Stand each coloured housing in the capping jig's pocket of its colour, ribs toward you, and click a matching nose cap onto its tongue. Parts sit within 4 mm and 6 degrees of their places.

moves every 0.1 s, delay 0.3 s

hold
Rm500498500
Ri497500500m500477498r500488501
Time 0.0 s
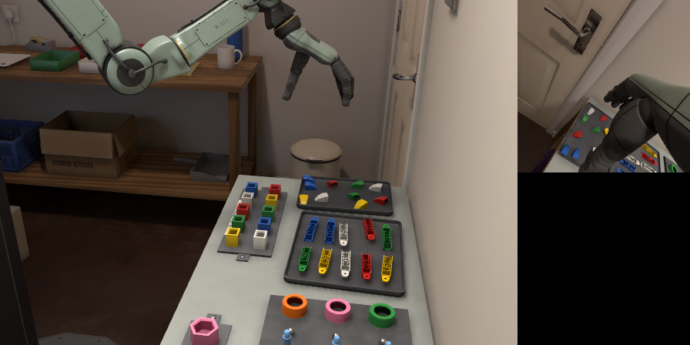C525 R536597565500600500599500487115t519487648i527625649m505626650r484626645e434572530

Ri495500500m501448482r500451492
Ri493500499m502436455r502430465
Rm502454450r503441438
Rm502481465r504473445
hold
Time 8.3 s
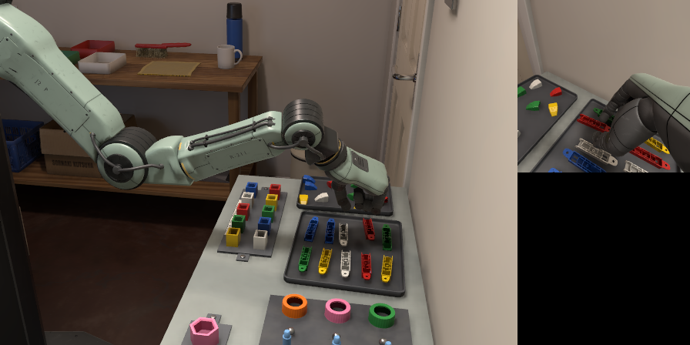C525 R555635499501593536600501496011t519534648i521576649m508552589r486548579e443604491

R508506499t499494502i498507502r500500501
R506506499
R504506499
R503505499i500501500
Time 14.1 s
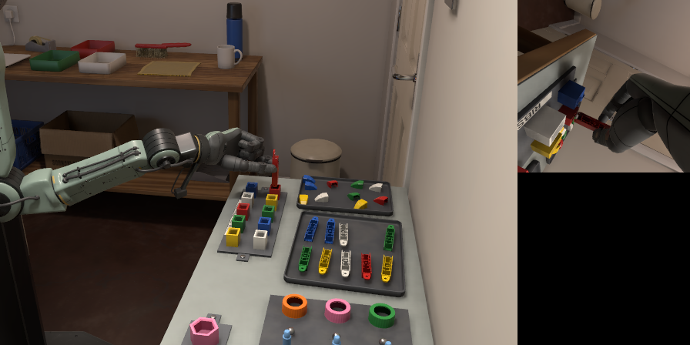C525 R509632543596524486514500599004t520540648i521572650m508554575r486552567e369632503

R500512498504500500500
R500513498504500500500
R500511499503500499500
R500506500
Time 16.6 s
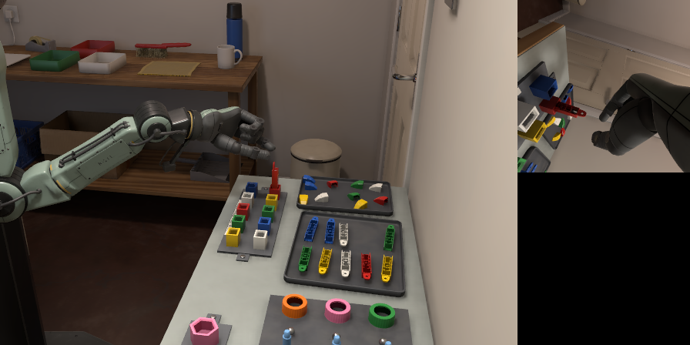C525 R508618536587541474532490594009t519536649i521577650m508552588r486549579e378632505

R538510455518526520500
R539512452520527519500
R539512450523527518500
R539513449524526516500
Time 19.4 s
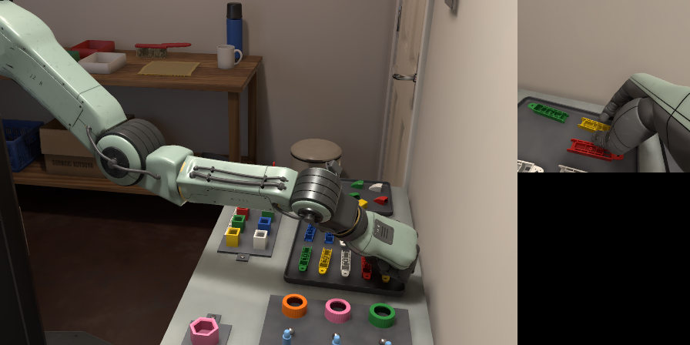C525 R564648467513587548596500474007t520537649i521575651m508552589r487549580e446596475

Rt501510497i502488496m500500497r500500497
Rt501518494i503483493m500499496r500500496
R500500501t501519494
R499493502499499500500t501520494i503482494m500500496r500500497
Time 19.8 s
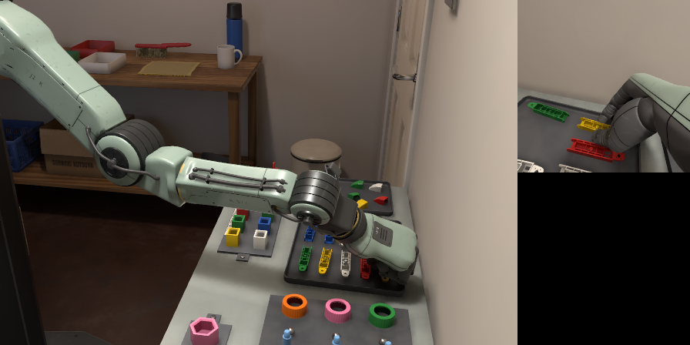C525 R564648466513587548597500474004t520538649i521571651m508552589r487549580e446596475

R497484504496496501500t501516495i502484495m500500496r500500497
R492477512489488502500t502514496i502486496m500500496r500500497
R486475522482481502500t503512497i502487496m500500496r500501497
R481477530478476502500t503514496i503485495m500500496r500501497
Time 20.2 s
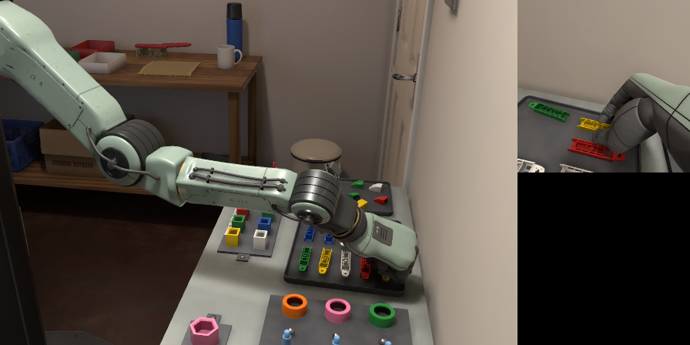C525 R563647467512587547597500475002t519540649i522570651m508552584r487549575e446597475

R477481535476474501500t503516495i503484494m500500496r500501497
R473486537475473498500t502518494i502482493m500501497r500501497
R470490538476473496500t503519494i502482493r500501497
R468492539478474494500m500502498r500501498
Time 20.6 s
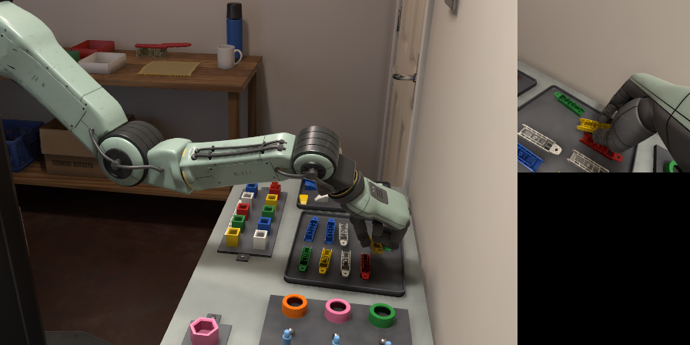C525 R556636476500598522600499505003t519539649i522570651m508552579r487550571e445601484

R467494539479475492500r500501499
R466495540479474489500
R464495541480473487500
R462497540481473485500
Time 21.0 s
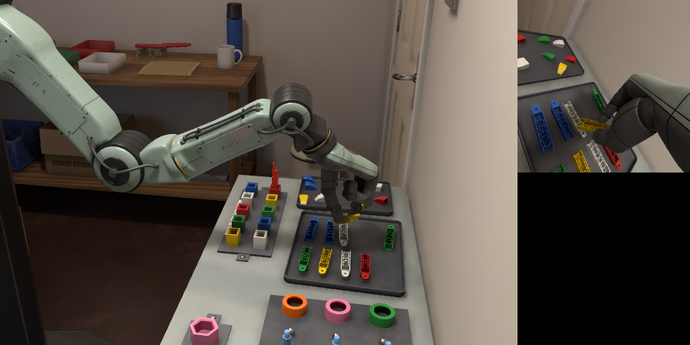C525 R543632491508599486590499544003t519540649i521570650m508554576r487551568e434612495

R461497539483473483500
R461499537485473481500
R463501535487473480500
R465504532490475480500
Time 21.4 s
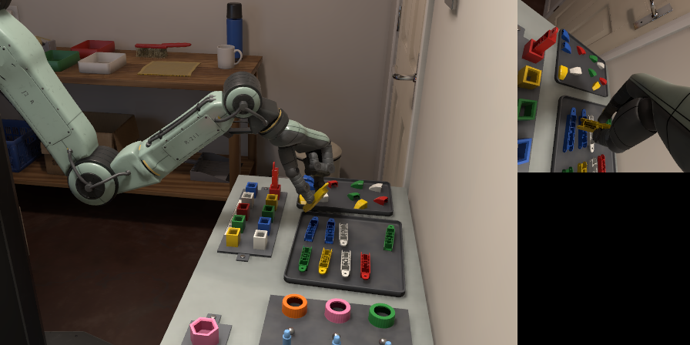C525 R528629508539586467565499576004t519540649i521570650m508554576r487551568e413624504

R468508529493477480500
R475511523496482484500
R484511515498488489500
R493509507499493494500
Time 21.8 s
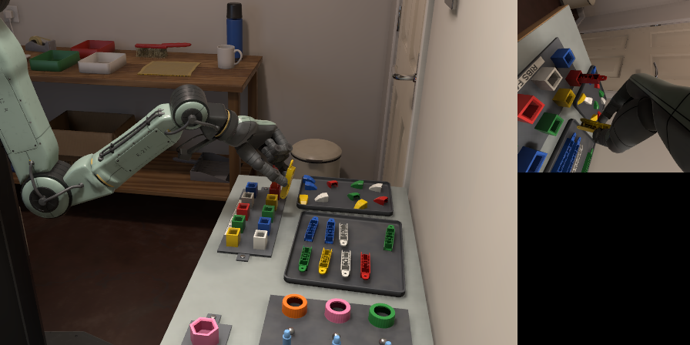C525 R513629523574562475531500595004t519540649i521570650m508554576r487551568e386631504

R498505502t503516495i502485494
Rt503510497i502490497r500500499
Rt503509498i501492498
hold
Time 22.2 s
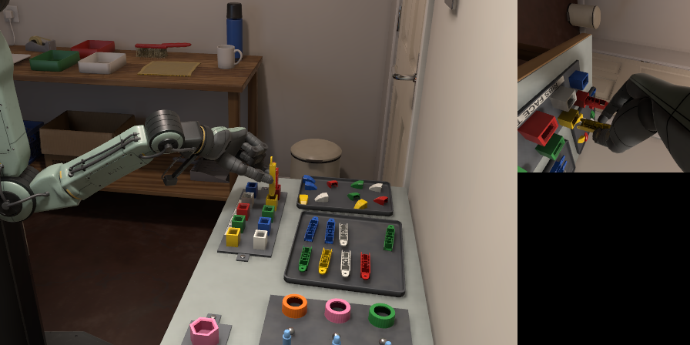C525 R507632529586550486516500599004t519540649i521570650m508554576r487551568e377632504

R500500501t501509498
R500500502i502490497
R499502502
R499504501
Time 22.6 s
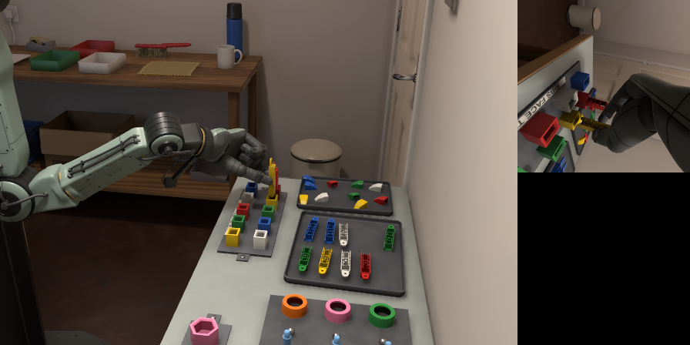C525 R507632529586550486516500599004t521540649i521572651m508554576r487551567e377632504

R500505500
R500506500
R500509499502500500500
R500512499503501499500
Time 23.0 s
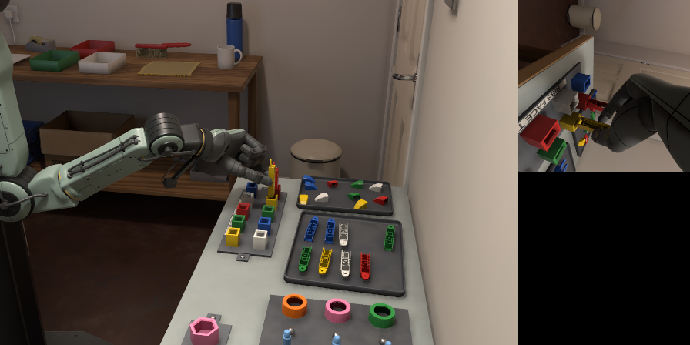C525 R507633530586550486516500599004t521539649i522571651m508554575r487551567e376632504

R500512498504502499500
R500512499504502500500
R500509499
hold
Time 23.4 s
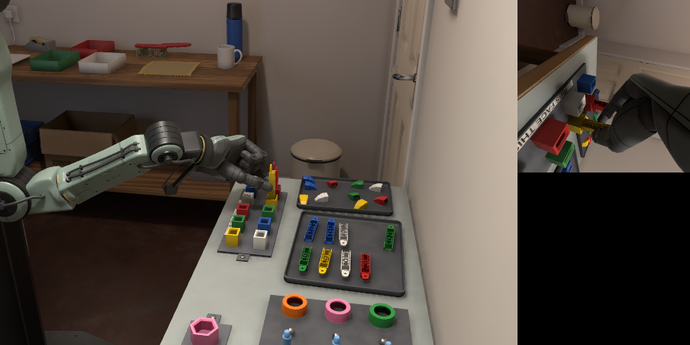C525 R507638530586550487517497599004t520539649i522571651m508554575r487551567e373632504

R500501500
hold
Ri501491497
Rt501504499i500496499
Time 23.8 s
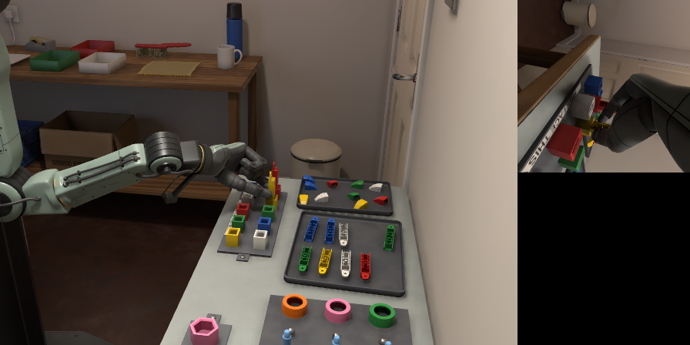C525 R507641529586550487518494598004t520539649i522571651m508554575r487551567e372632504

R501500500501500502500t501500500i501500500
Rt500499500i500501500
hold
Rt500499500i499501500
Rt500499500i500502500
R500499500t501495500i500506500m500500501r500499501
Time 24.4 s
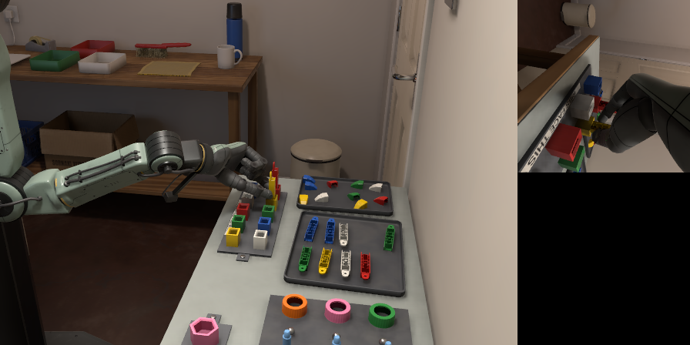C525 R507641529585552488518494598007t519538649i522573651m508554575r487551567e373632504

R500497500t500496500m500499506r500498506
R497493500t500498499i499503499m500499505r500499508
R493488501500500498500t500501499i499500499m500499508r500500508
R493477501t500501500m499501505r500499506
R496462499m499501505r500499505
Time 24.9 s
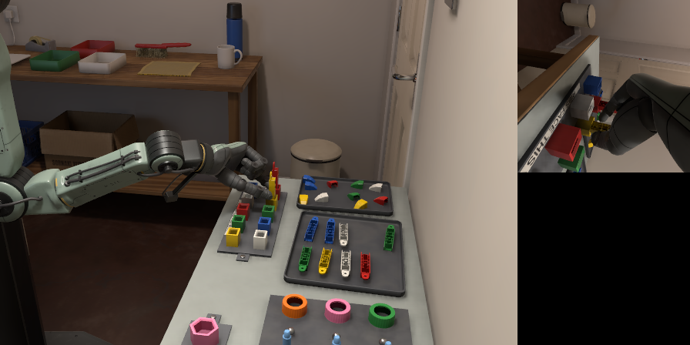C525 R507640529585552488518494598013t520534649i521578651m508553579r487550570e373632504

R511460494500507502500m500500503r500499503
R531467486502516506500m500500503
R546479481504524508500
R553494478505529508500m500500502
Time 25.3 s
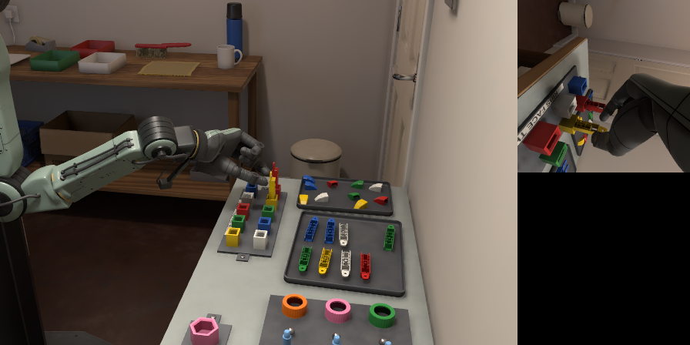C525 R505627529585550486520493598012t520534649i521578650m508554586r487549579e377632504

R555503477507531508500
R555505475508531507500
R553505475508530506500m500499501
R548506478508528505500
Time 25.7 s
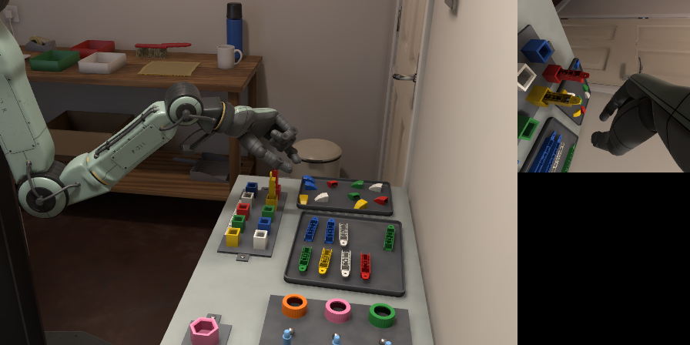C525 R526621519568562461556492583012t520535649i521578650m508553588r487549579e402628507

R544507480508526504500
R539509481508524502500
R533513483507523501500
R529516485507522501500
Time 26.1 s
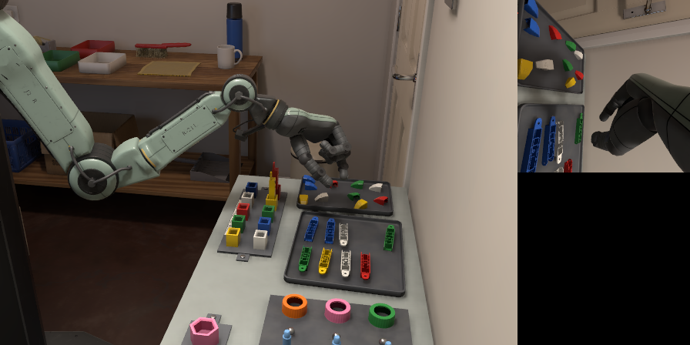C525 R547624508539574445587490549011t520535649i521578650m508552590r487549579e426618511

R526517487507521500500
R521520489507520499500
R517523491507519499500
R514523492506517499500
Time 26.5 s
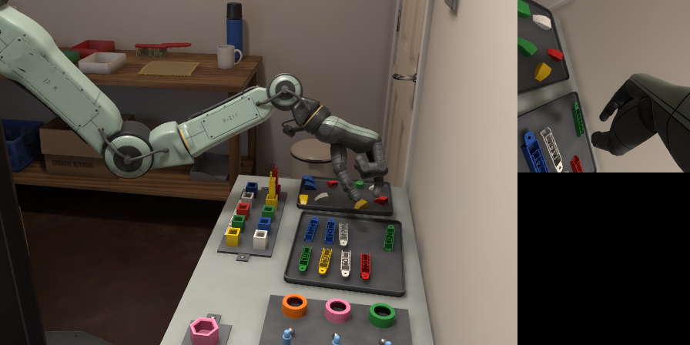C525 R561630501517581444598489513011t520535649i521578650m508552590r487549579e442606513

R510520494505513498500
R505516496503508499500
hold
R500502500
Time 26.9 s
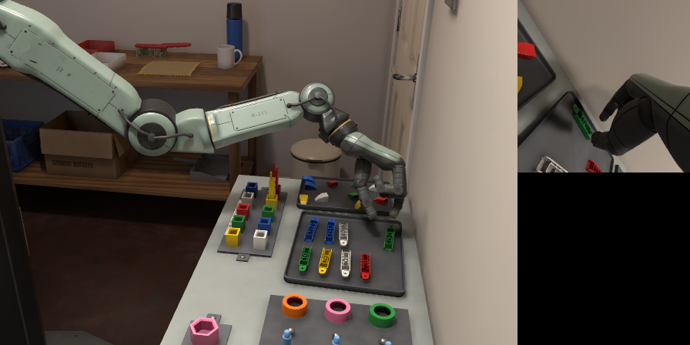C525 R568639497503586450598488484011t520535649i521578650m508552590r487549579e451596515

hold
hold
hold
R500506500
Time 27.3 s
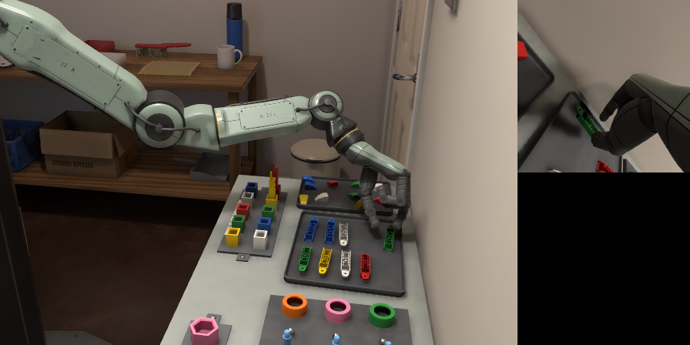C525 R569642496501587451597488479011t520535649i521578650m508552590r487549579e453595515

R500510500
R500511500
R500509500
R496506501
R492502502
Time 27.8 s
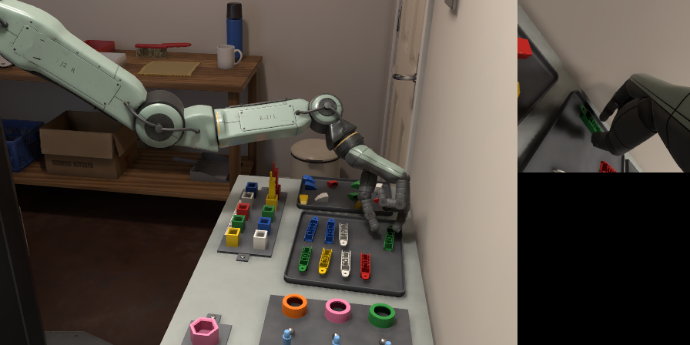C525 R569645496501587451597488480011t520535649i521578650m508552590r487549579e453594515

R490500502
R491500502i500499500
R491501503
R493500502
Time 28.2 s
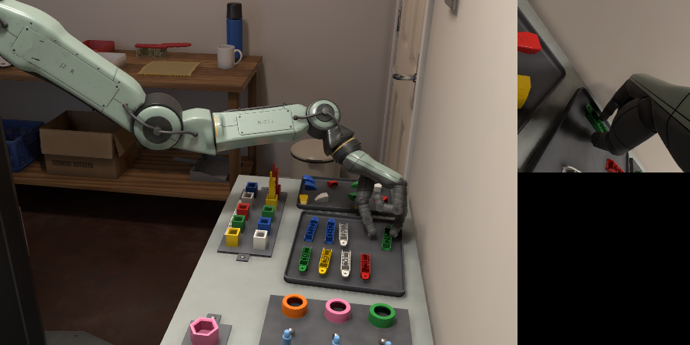C525 R566647497501587451597488480011t520535649i521578650m508552590r487549579e450598515

R496500501
hold
hold
R504499501501502503500
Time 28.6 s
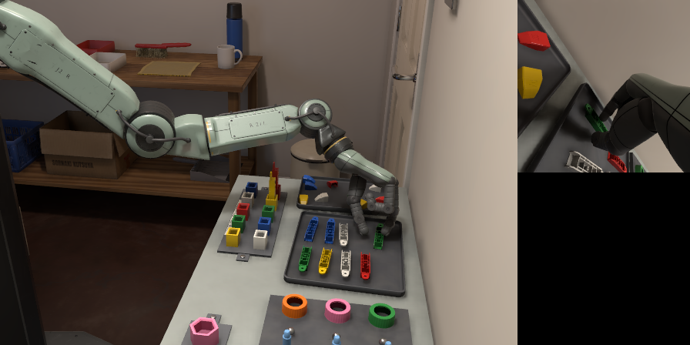C525 R563647498501587451597488480011t520535649i521578650m508552590r487549579e447601515

R508498501502503506500
R510498502503503508500
R508499501502502507500
R504500501501501504500
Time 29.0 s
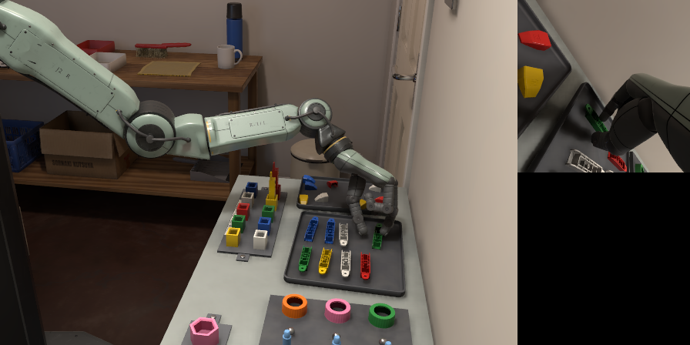C525 R564646498497588452597491478011t520535649i521577650m508552590r487549579e451596516

R500503500
R500504500
R500506500t500502500i500499500
Rt500505500i501496500
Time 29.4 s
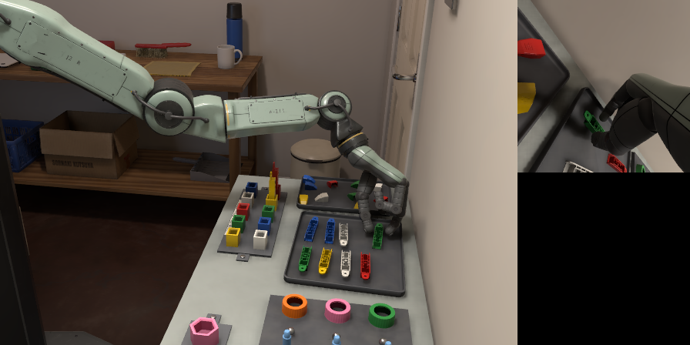C525 R566647499488588454597500475011t520535649i521577650m508552590r487549579e458588516

R500502500t500505500
Rt500505500i501495500
Rt499505500i500495500
Rt500501500i500499500
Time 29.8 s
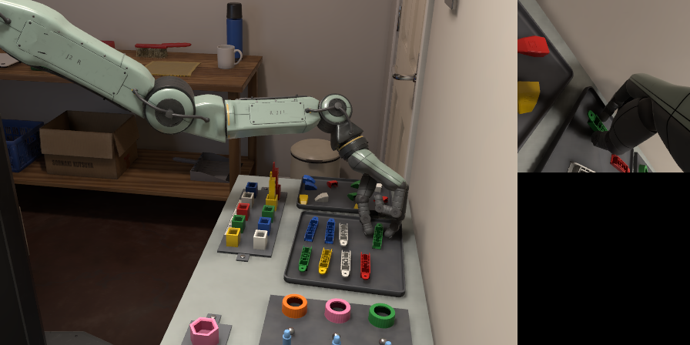C525 R566648499489588454597500475007t520538649i521575650m508552590r487549579e458587516

Rt501507497i501493497m500500498r500500499
R499500499t502514495i502487495m500499496r500500496
R498492500502502500500t502518494i503483494
R496482500504504499500t501511497i502489497m500500496r500500496
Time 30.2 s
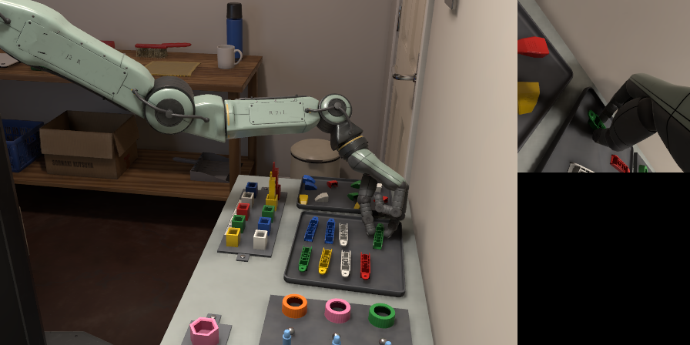C525 R566648499489588454597499475004t519540649i521574651m508552589r487549579e458588516

R490477500510510496500t501506498i501494498m500500496r500500497
R484477501516516494500t501507498i501493498m500500496r500500497
R480480501518518493500t501509497i501491497m500500496r500501497
R477484502517519491500t501512497i501489497m500500496r500501497
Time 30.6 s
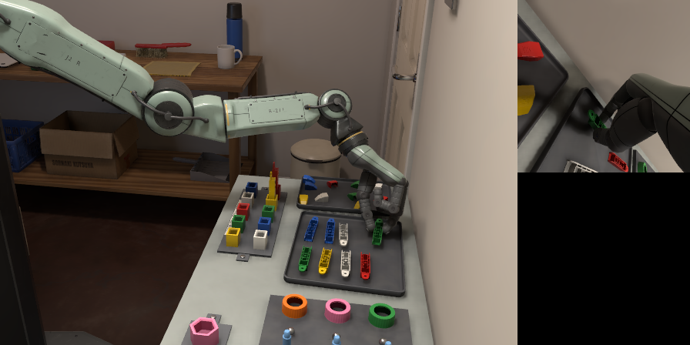C525 R565643499488591459595499470002t519541648i522573650m508552585r487549575e455591515

R474487503517519490500t502514496i502487496m500500496r500501497
R472489504517519489500t502515495i502485495m500501497r500501497
R470491505515520487500t502516495i503484495m500501498
R468493506514520486500m500501498r500501498
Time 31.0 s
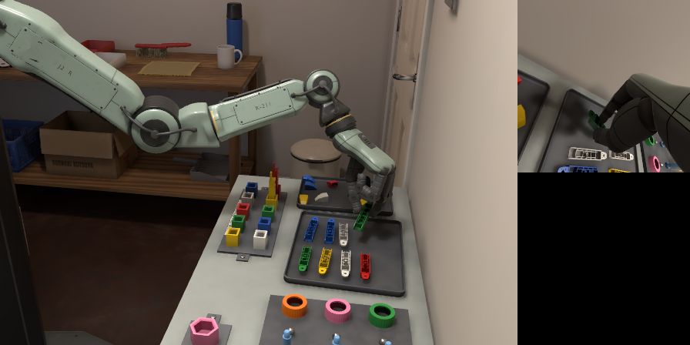C525 R556636501494599488584498445002t519541648i521573650m508552579r487550571e447601512

R466494507514520485500m500501498r500501499
R464494508514521482500i502484494m500501499
R461495509513522480500
R460496510511523479500
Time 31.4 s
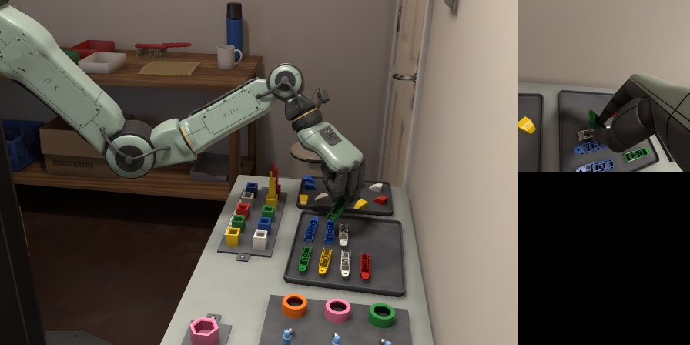C525 R543631505515598511563498423002t519542648i522572650m508553576r487551568e431614511

R461496511509523478500
R464497512506522478500
R466499512504521479500
R468502512503520480500
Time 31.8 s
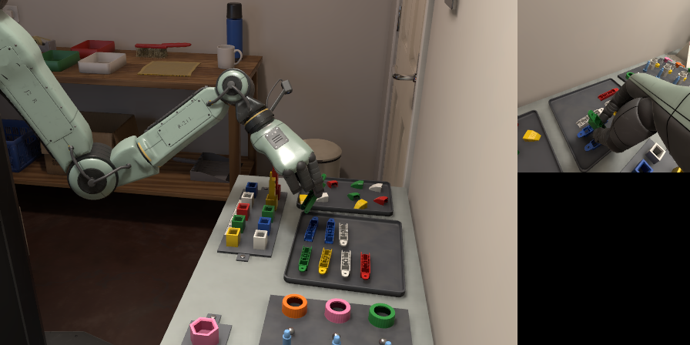C525 R527628509550585517533499406003t519541648i521572650m508554576r487551568e408626512

R470506512501519480500
R473509512499517481500
R479511510499513486500
R487511506499508491500
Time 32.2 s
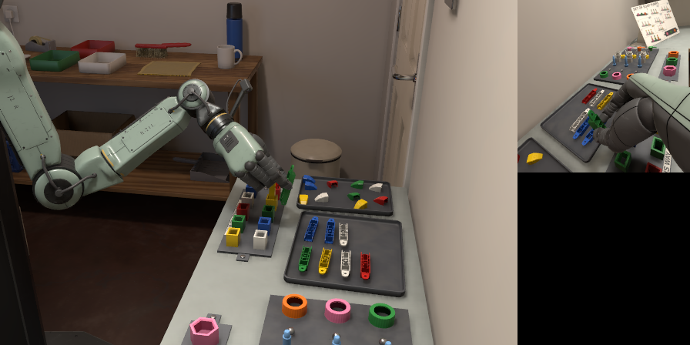C525 R513627513577563501502500400003t519541648i521572650m508554576r487551568e392630512

R494507503499504495500
Rt503514496i502487496
Rt502508498i501492498
Rt502506498i501494498
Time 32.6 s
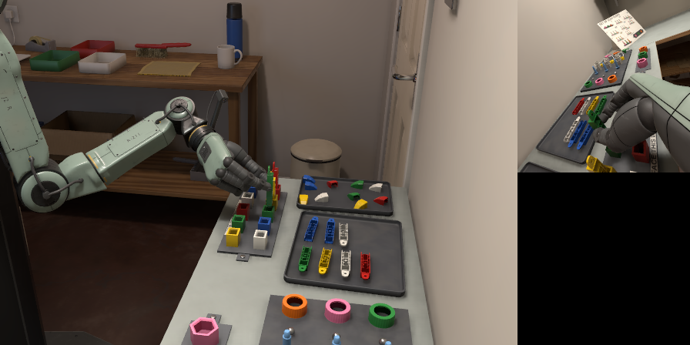C525 R505631516587547487485500401003t519541648i521572650m508554576r487551568e387631512

hold
R501500500501502500500
R501500501502505500500
R501500502502507500500
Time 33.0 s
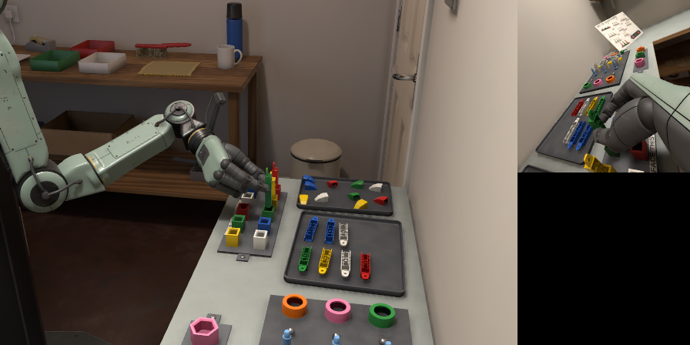C525 R505631516587547486484500401004t520541648i521573650m508554576r487551568e387631512

R501500502502508500500
R501500502502506500500
R501500501502504500500
hold
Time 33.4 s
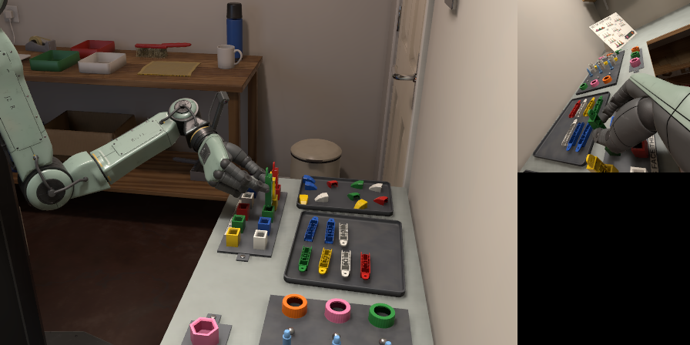C525 R505631516586547480476502403004t520541648i521573650m508554576r487551568e392630515

hold
hold
R499500499499499501500
R499500499498497501500
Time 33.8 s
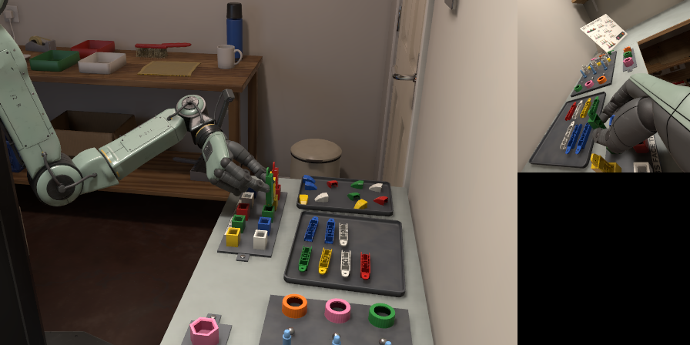C525 R506631516585547477471504404004t520541648i521573650m508554576r487551568e394629516

R499499499497495501500
R499499499496494501500
R500500499497494501500
R500501499498496500500
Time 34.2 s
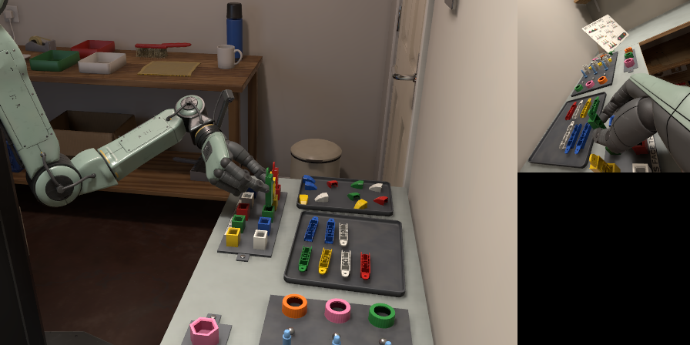C525 R506631516585548479475502403004t520541648i521573650m508554576r487551568e392630515

R500500499499498500500
hold
hold
hold
